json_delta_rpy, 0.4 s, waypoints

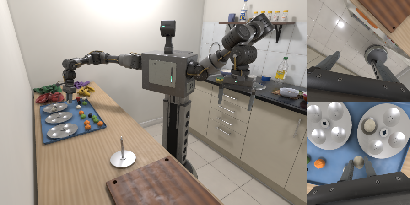R 447 -666 71, 20 1 -98, -1 -100 -1, 31. L 388 527 320, 0 0 -100, 0 -100 0, 110. Base. Camera 1187 655 643, -76 -52 -39, -57 82 0

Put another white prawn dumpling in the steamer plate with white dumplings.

{"right": {"position": {"x": 25.7, "y": -64.0, "z": -1.8}, "rotation": {"roll": -0.5, "pitch": -0.2, "yaw": 0.0}, "grip": 0.26}, "left": {"position": {"x": 0.3, "y": 0.0, "z": 0.2}}}
